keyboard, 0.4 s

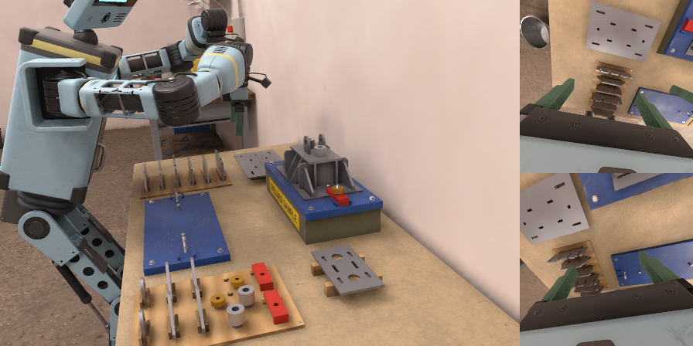R -93 308 1325, -11 99 11, 17 13 -98, 110. L -153 214 1570, 0 100 0, 23 0 -97, 110. Base. Camera 536, -2 33 94, 100 7 0

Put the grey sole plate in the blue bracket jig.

R> d13 r3 w20 k5 q2 l5
